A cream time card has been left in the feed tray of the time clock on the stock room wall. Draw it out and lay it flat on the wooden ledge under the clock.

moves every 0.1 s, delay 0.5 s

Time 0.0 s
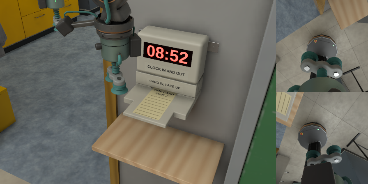C533 R487571367500600500533500405040e438498319 L439571452500600500532500405040e377490485

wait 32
R504507510500500499500
R510514521
R516522532501500497500
R520526540502500496500
R520530544502500495500
R520530544502500494500
R520531544502500494500
R520532542502501494500
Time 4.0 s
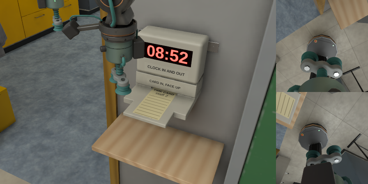C533 R492578377502600501533500405040e442501325 L439571452500600500532500405040e377490485

R519534540502500495500
R518535537502500496500
R514532529
R510525519
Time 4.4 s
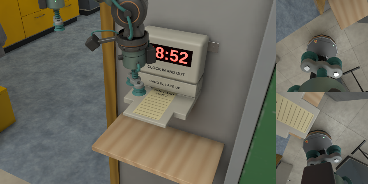C533 R499589393508600502532500405040e450509340 L439571451500600500532500405040e377490485

R505514509
R501505503
hold
hold
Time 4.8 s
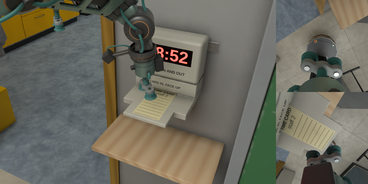C533 R507605409513599504532500405040e455520354 L439571452500600500532500405040e377490485

hold
hold
hold
R503510500
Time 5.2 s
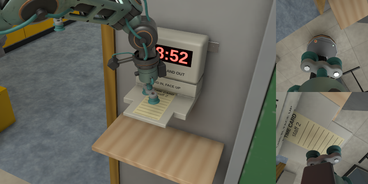C533 R508607410513599504532500405040e456523357 L439571451500600500532500405040e377490485

R505520501
R505524502
R504519502
R503514501
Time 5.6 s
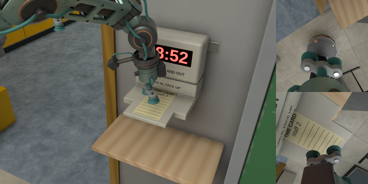C533 R508607410513599504532500405040e456523357 L439571452500600500532500405040e377490485

R502510500
R500507500
hold
hold
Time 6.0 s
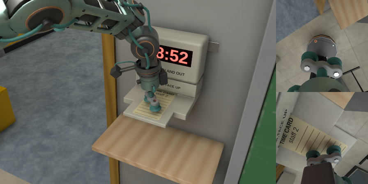C533 R510615411513599504532500405040e458528359 L439571452500600500532500405040e377490485

hold
hold
hold
hold
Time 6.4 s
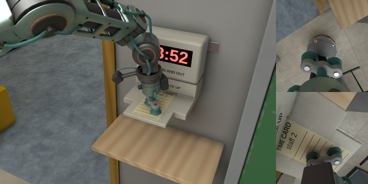C533 R510618411513599505532500405040e459530359 L439571452500600500532500405040e377490485

R500501500500500500460
hold
hold
hold
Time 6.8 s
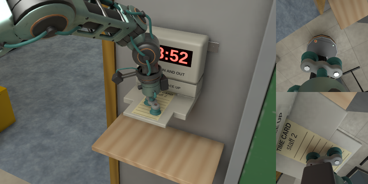C533 R510618411513599505532500405040e459530359 L439571452500600500532500405040e377490485

hold
hold
hold
hold
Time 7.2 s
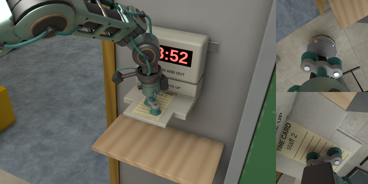C533 R510618411513599505532500405040e459530359 L439571452500600500532500405040e377490485

hold
hold
R500499500
R500497500
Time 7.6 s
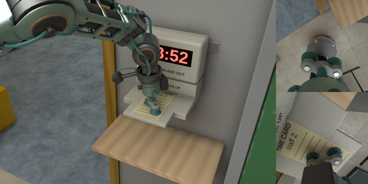C533 R510618411513599505532500405000e459530359 L439571452500600500532500405040e377490485

R500496499
R499495498
R497496494
R494497489
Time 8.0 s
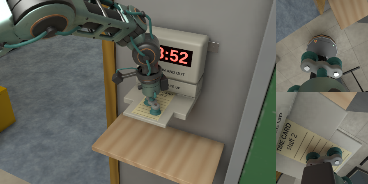C533 R510618411513599505532500405000e459530359 L439571452500600500532500405040e377490485

R491497484e502494480
R488494481
R488492482
R489491485
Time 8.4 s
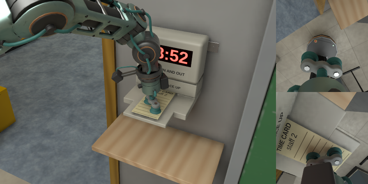C533 R510616409513599505532500405000e459529358 L439571452500600500532500405040e377490485

R492493491
R496496496
R499499499
hold
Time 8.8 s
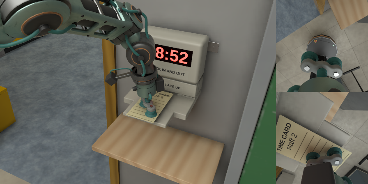C533 R506614403514599505532500405000e459525349 L439571451500600500532500405040e377490485

hold
hold
hold
R489499506
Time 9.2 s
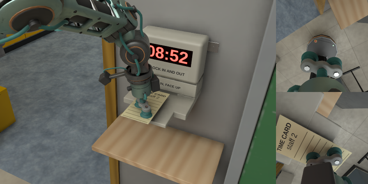C533 R503612400513599504532500405000e458523346 L439571452500600500532500405040e377490485

R476499512
R463498518
R454497521
R450497523500501501500
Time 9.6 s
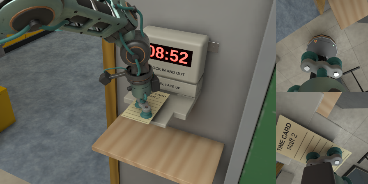C533 R503612400513599504532500405000e458523346 L439571452500600500532500405040e377490485

R450500523
R455510522
R462523521
R477538516e509524521
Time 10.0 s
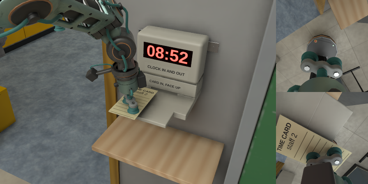C533 R490612407514599504532500405000e456519348 L439571452500600500532500405040e377490485

R491549511
R503554508
R508554508
R512552512
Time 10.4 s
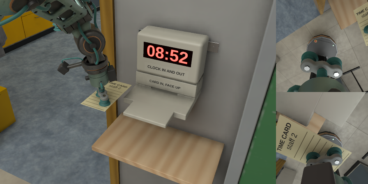C533 R470617417513599504531500405000e454519355 L439571452500600500532500405040e377490485

R515549516
R520546520
R523542523
R521537520
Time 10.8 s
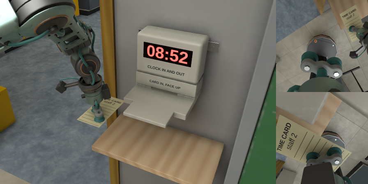C533 R470637420512599504531500405000e459534364 L439571452500600500532500405040e377490485

R516532515
R510523509
R504514503
R501506500500499499500
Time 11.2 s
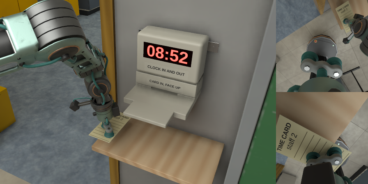C533 R479658429512599504531500405000e459551375 L439571452500600500532500405040e377490485

hold
hold
hold
hold
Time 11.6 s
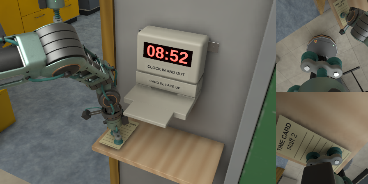C533 R482667433512599504531500405000e458561380 L439571452500600500532500405040e377490485

hold
R500499500500500500530
hold
hold
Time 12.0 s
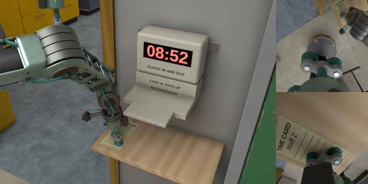C533 R482667432513599504532500405000e457561380 L439571452500600500532500405040e377490485

hold
hold
hold
hold
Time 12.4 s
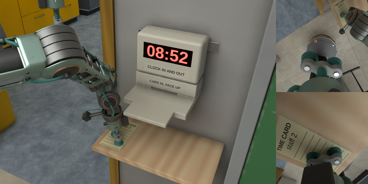C533 R482667432513599504532500405000e458561380 L439571452500600500532500405040e377490485

hold
R500500500
R500495500
R499488498
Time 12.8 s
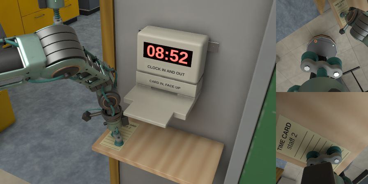C533 R482667432513599504532500405040e457561380 L439571452500600500532500405040e377490485

R495477492e506481486
R490470485
R484471475
R478476466500501500500
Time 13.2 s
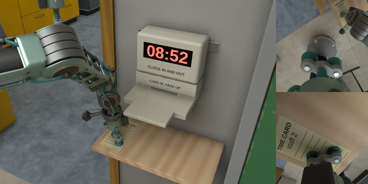C533 R482666432513599504532500405040e458561380 L439571452500600500532500405040e377490485

R476479463
R476480464
R480483470
R486488478
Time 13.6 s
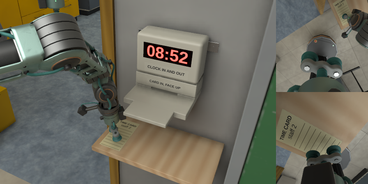C533 R477655425513599504532500405040e460550372 L439571452500600500532500405040e378490485

R493494488
R497499496
hold
hold
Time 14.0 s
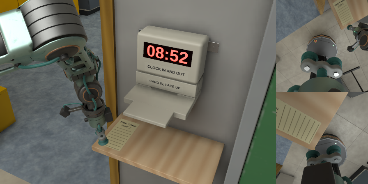C533 R468647411514599505531500405040e462540360 L439571451500600500532500405040e378490485

hold
hold
hold
hold
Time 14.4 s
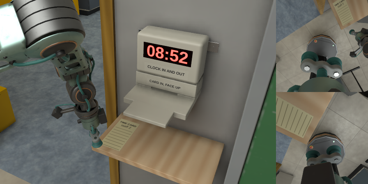C533 R467646409514599504531500405040e463538357 L439571452500600500532500405040e378490485

hold
hold
hold
hold
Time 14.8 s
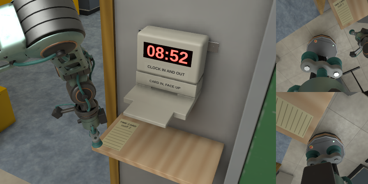C533 R467646409514599504531500405040e463538358 L439571452500600500532500405040e378490485

hold
hold
hold
hold
hold
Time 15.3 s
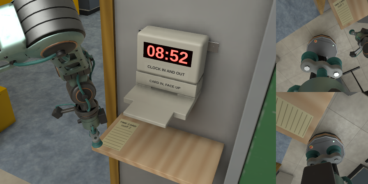C533 R467646409514599504531500405040e463538358 L439571452500600500532500405040e378490485

hold
hold
hold
hold
